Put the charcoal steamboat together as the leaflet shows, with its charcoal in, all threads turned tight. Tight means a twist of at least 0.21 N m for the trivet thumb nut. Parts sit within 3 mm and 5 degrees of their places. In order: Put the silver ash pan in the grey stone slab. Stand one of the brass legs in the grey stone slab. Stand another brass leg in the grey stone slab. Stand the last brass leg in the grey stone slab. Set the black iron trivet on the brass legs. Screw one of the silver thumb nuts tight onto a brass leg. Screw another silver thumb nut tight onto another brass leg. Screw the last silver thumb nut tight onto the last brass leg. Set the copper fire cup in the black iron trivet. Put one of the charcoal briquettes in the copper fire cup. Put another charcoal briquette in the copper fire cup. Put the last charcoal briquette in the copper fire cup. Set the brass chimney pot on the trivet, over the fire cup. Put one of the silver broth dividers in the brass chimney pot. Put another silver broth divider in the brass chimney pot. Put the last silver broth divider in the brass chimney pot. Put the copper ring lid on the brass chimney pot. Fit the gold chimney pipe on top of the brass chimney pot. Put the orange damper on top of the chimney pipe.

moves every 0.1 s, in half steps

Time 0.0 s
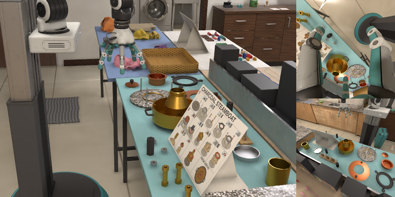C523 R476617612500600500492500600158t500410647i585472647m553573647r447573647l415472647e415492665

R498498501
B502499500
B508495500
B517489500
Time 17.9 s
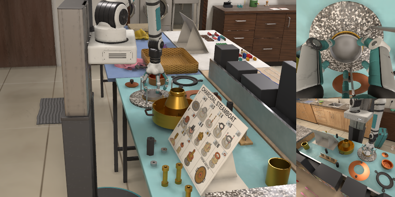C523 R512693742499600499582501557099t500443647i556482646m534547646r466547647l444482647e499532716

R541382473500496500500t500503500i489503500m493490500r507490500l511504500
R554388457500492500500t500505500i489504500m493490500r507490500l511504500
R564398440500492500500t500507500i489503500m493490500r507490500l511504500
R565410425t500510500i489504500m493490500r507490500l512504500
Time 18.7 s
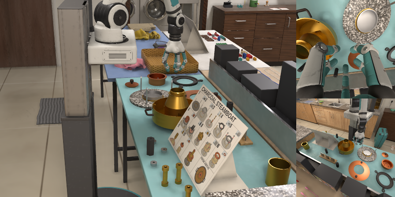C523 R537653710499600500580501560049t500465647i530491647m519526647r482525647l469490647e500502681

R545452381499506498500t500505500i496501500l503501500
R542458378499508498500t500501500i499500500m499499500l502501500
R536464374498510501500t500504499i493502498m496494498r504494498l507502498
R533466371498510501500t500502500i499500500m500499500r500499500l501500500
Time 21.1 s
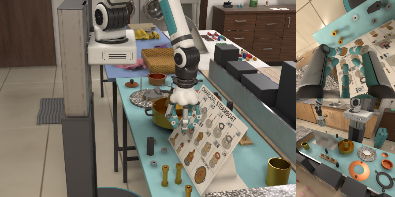C523 R533655549500600500594500534042t500471646i527491647m517523647r483523647l473492647e498509600

R432592432497492499500
R435602451497490499500
R449604475
R468596489498500501500
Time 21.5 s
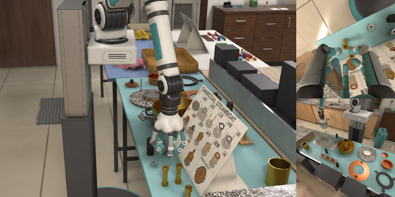C523 R521676540500600500592500539042t500471646i527491647m517523647r483523647l473492647e497523585

R485574500
R494548502
R499524503
hold
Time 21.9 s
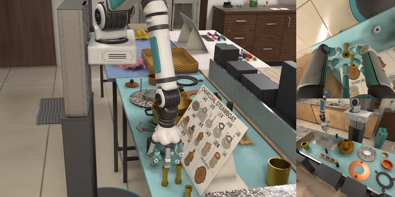C523 R520685540500600500592500538042t500471646i527491647m517523647r483523647l473492647e499531580

hold
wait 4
R498498505
hold
hold
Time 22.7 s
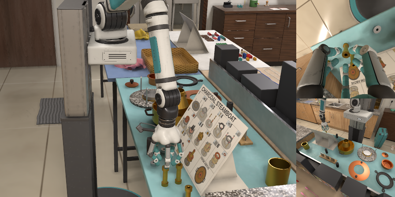C523 R520685540500600499592500538042t500471646i527491647m517523647r483523647l473492647e499531580

hold
R501514502t500501501i498501500m499498500r501498500l503500500
R501528502502500499500t500504501i495502500m497496500r503495500l506501500
R501530504t500505500
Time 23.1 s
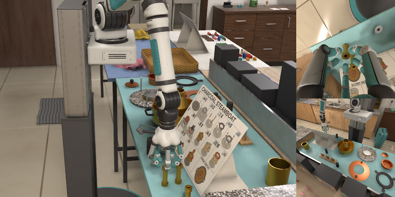C523 R521688540500600500592500538039t500472647i526492647m516522647r484522647l475492647e500533578

R500524504t500506500i495502500m497496500r503495500l506502500
R499514503500498500500t500506500i495502500m497495500r504495500l506502500
Rt500505500i495501500m497496500l506502500
Rt500506500i495501500m497495500r504495500l506502500
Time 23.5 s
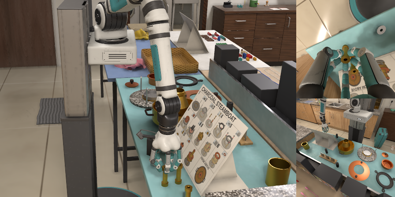C523 R521692540500600501592500539027t500478647i521494647m513518647r487517647l480493647e501536577

Rt500506499i494501499m497495499r504495499l506502499
Rt500506500i499500500m498497500r502497500l501501499
Rt500504498i494502497m496495497r504495497l507503496
Rt500508495i487504493m492490493r508489492l514505492
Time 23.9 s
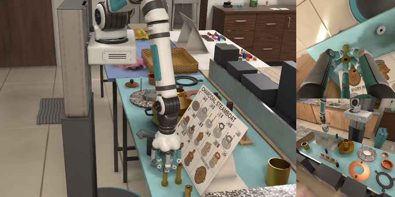C523 R521692540500600501592500539021t500482648i519494647m511515648r489515648l483495647e500536577

Rt500512492i481506489m488484488r512483488l521506488
Rt500513492i481506488r512484488
Ri481506489
R499492503
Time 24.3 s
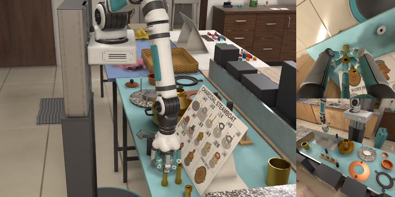C523 R521692540500600501592500539019t500483646i518494646m511514647r489514647l484495647e501536577

R499474503l520505488
R501448502
R507412501
R516386507
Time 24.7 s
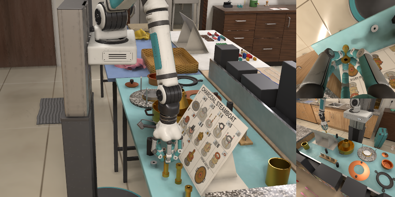C523 R522678540500600500592500539019t500483646i518494647m511514647r489513647l484495647e499528581

R533376517500506500500
R548380528500512500500
R559390545500514500500
R561400562501514502500
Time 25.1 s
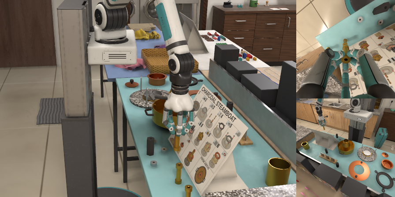C523 R532654548500600500595500531019t500483646i518494647m511514647r489513647l484495647e497512596

R562412579503512501500m488486489l520504488
R560420590502510499500
R553430601
R547438608500506500500r513486489l520504489
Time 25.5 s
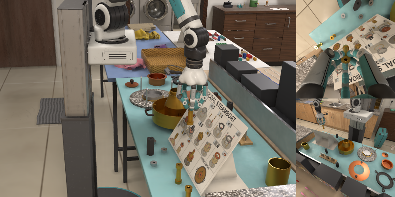C523 R545638567500600500597500526019t500483646i518495646m510514646r489513647l484495647e496501613

R540448617502506499500
R535454622
R528460624
R522464627
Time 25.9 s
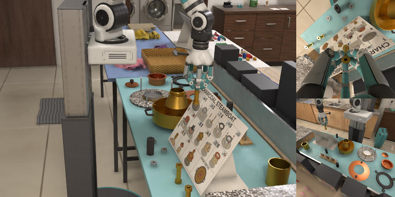C523 R552629593500600500597500523019t500483646i518495646m510514646r489513647l484495647e492494628

R517470629
R513474630
R509480632502498499500
R503482632502496499500
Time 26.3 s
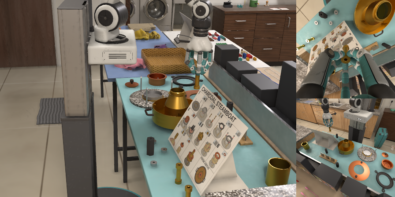C523 R555624621500600500597500524019t500483646i518495646m510514646r489513647l484495647e486490640

R499486632502494499500
R495488633502492499500
R491492633503492501500
R486494633503492501500i482504490m489486490r514487489
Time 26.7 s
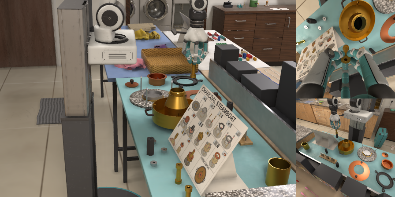C523 R553622649500600499596501529019t500483646i518495646m510514646r489513647l484495647e481488647

R483496631504490499500
R479498631504490499500
R475502631503490501500
R472506630503492501500
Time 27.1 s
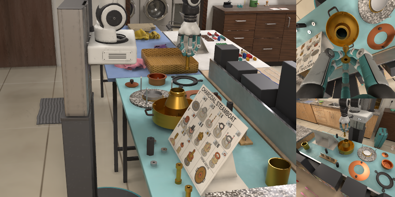C523 R549622677500600499594500535019t500483646i518494647m511514646r490514647l484495647e480488653

R469508628502492499500
R465508628504492499500
R458512627504494500500
R454514624503496501500
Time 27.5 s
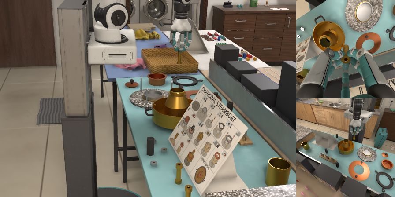C523 R541625705500600500592500539019t500483646i518494647m511514646r490514647l484495647e482489661

R449518621503496501500
R446520618i482505490r513486489l520503489
R441524616
R435528612
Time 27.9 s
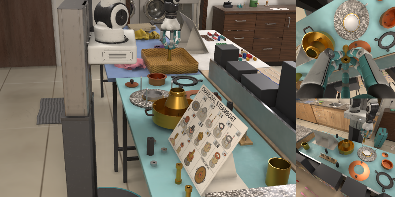C523 R531628727500600500591500541019t500483646i518494647m511514646r490514647l484494647e484493672

R429532608
R423536604503502501500
R417544595503504501500
R412550587503504501500
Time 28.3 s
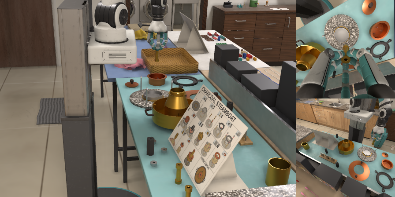C523 R513638751500600500592500539019t500483646i518494647m511514646r490514647l484494647e483498687

R409560573502506499500
R408570556502506499500
R423578535503500501500
R445578518503494501500
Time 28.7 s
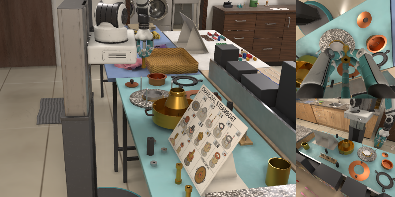C523 R495653762501600500593499537019t500483646i518494647m511514646r490514647l484494647e479506702

R470564506
R489544500
R499522498
hold
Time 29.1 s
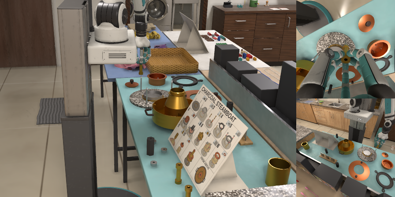C523 R493661762500600501592499539019t500483646i518494647m511514646r490514647l484494647e479512708

Ri482506489l520502488
hold
hold
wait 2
R500498496
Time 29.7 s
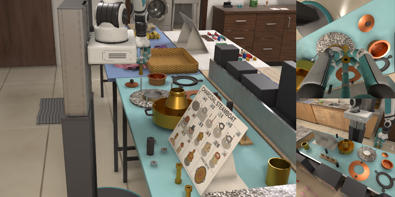C523 R493661762500600501592499539019t500483646i518494647m510514646r490514647l484494647e479512708

hold
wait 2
R501498497
R503502497498498501500
R503506497
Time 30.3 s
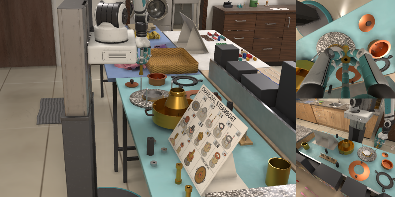C523 R493662762500600500592500539019t500483646i518494647m510514646r490513647l484494647e479513708

R503508497498500501500
R501508497
R499508498
R499508496
